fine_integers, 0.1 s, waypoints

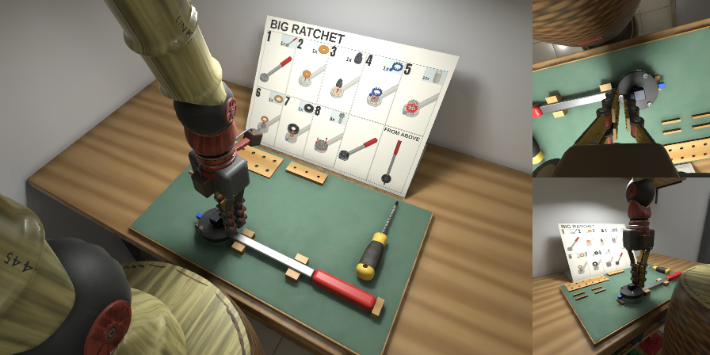R 328 40 66, -1 -1 -100, 23 97 -1, 8. Camera 18 -244 654, 56 35 -75, 47 -88 -6
32839,3974,6617,-3575,-31135,106,755

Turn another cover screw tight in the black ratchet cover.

32587,3554,6681,-15773,-27093,49,0
